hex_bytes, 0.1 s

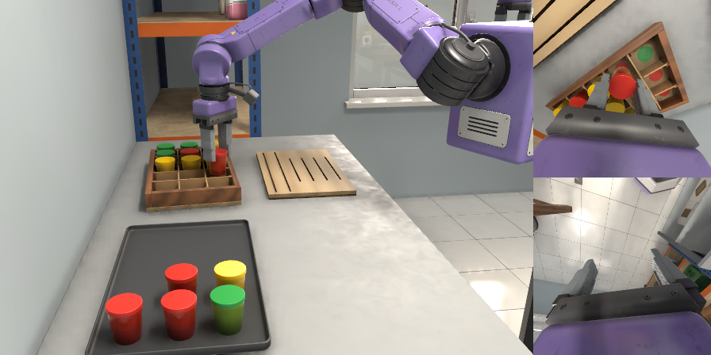R 709 124 1521, 0 100 0, -84 0 -53, 94. L -113 334 1073, 0 100 0, -57 0 -82, 44. Base. Camera 425, 0 35 94, 100 1 0

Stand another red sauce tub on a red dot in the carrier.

8008008008008008000008008048548008008008E6800800800
